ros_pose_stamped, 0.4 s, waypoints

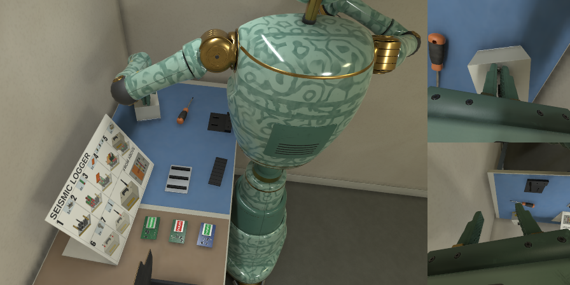R 397 -125 391, 24 47 -85, -97 1 -26, 58. L 302 519 109, 2 -1 -100, 16 99 -1, 8. Base. Camera -752 301 1040, 66 -6 -75, -4 -100 5
right_pose: {position: {x: 0.3971, y: -0.1251, z: 0.3913}, orientation: {x: -0.698, y: 0.663, z: 0.077, w: 0.260}}
right_gripper: {position: 0.0579}
left_pose: {position: {x: 0.3015, y: 0.5188, z: 0.1086}, orientation: {x: 0.079, y: 0.997, z: -0.003, w: 0.010}}
left_gripper: {position: 0.0078}
base: {forward: 0.0000, left: 0.0000, turn_left: 0.000}

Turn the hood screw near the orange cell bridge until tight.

right_pose: {position: {x: 0.3973, y: -0.1254, z: 0.3920}, orientation: {x: -0.699, y: 0.663, z: 0.075, w: 0.258}}
left_pose: {position: {x: 0.3015, y: 0.5188, z: 0.1086}, orientation: {x: 0.504, y: 0.863, z: 0.002, w: 0.008}}
left_gripper: {position: 0.0000}
